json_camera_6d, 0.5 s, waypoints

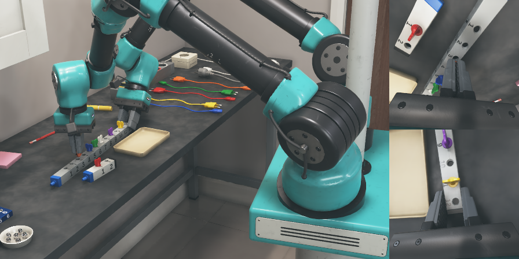R -203 -16 1777, -22 95 -21, -92 -13 38, 25. L -306 45 1554, 3 92 40, -100 0 6, 3. Camera 714, -3 -92 -40
{"right": {"position": [-0.203, -0.016, 1.777], "rotation": [-0.329, -0.280, -0.902, -0.917, -0.133, 0.376], "gripper": 0.025}, "left": {"position": [-0.306, 0.045, 1.554], "rotation": [-0.054, 0.402, -0.914, -0.998, 0.002, 0.060], "gripper": 0.003}}

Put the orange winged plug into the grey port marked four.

{"right": {"position": [-0.203, -0.016, 1.777], "rotation": [-0.334, -0.294, -0.896, -0.914, -0.132, 0.384], "gripper": 0.000}, "left": {"position": [-0.298, 0.035, 1.573], "rotation": [-0.062, 0.402, -0.914, -0.998, 0.000, 0.068], "gripper": 0.001}}
